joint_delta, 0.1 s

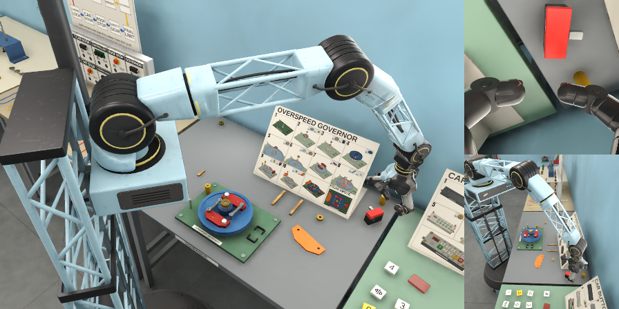R joints 1 79 7 62 -9 35 -90, 897 56 93, 7 3 -100, -15 99 2, 32, tips 0 -29 157, 30 125 156, 0 26 160, -30 124 157. Torso joints 812. Base. Camera 132 -741 1151, 17 73 -66, 97 -22 0

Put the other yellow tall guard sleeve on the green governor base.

R484539535433450527383500t500500500m500501500r500500500 B500500500
